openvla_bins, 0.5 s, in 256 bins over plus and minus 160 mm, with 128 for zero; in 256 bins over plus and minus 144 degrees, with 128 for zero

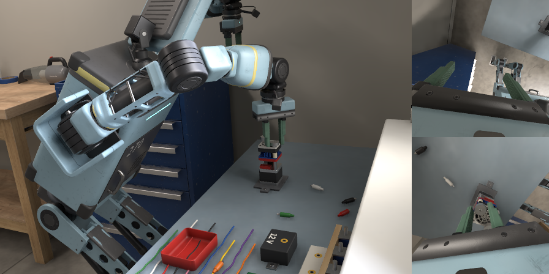R 198 11 1296, 8 94 33, -97 15 -17, 33. L 105 -311 1647, 9 94 33, -33 34 -88, 110. Base. Camera 599, -9 -94 -33

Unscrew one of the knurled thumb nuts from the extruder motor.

128 127 128 126 110 122 45 128 128 128 128 128 128 255 128 128 128
